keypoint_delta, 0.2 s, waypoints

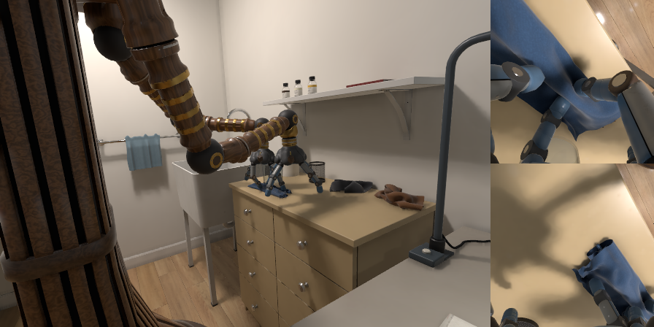R 179 301 1001, 4 100 1, -59 2 81, 195, tips 0 -136 159, 138 0 162, 4 137 162, -138 0 162. L 65 327 1159, -5 100 -6, -82 -7 -57, 15, tips 0 17 176, 118 -22 174, 0 -17 176, -140 0 161. Base. Camera 494, -1 18 98, 100 7 0

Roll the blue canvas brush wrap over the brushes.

R503504518480483466521516490t500500500i501500499m482506494r500500500 L492500480515503517510498507t500501500i504505498m500502499r500500500 B500500500
